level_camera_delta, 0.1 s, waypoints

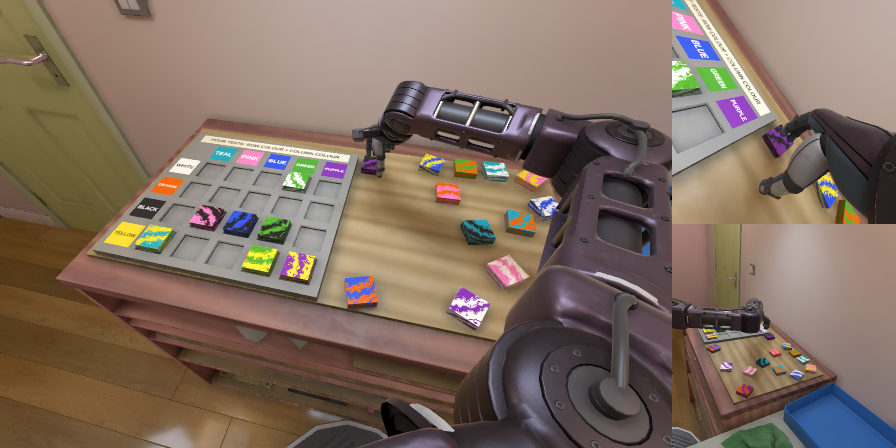R 88 412 533, 0 100 0, -14 0 99, 61, tips 13 2 104, 20 76 105, 5 76 105, -8 34 55, -18 33 50. Base. Head -31 50. Camera 1378, 0 76 65, 100 0 0

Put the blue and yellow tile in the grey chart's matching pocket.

R562505529500529499499t500500500i500501500m500500500r500500499l500500500 B500500500 E505499
